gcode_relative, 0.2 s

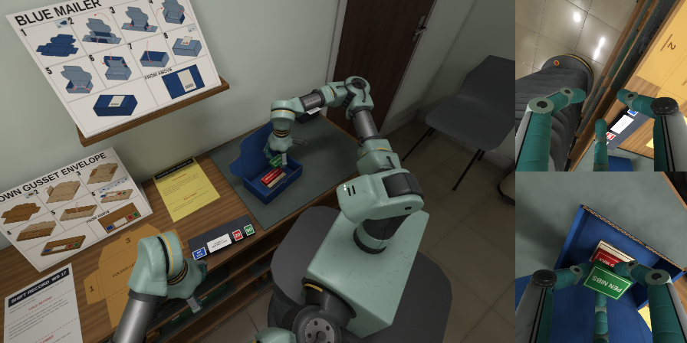R 425 -256 122, 6 -1 -100, 17 99 0, 39, tips 0 -26 146, 25 14 146, -25 14 146. L 333 297 182, 0 0 -100, 82 58 0, 51, tips 0 34 146, 29 -17 146, -29 -17 146. Base. Camera 59 309 862, 42 -48 -77, -80 -59 -6

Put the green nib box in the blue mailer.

T1 G91 G1 X4.0 Y16.3 Z-9.6 A0.0 B0.0 C0.0 S24.4
T2 G91 G1 X0.1 Y0.3 Z-0.1 A0.0 B0.0 C0.0 S51.6
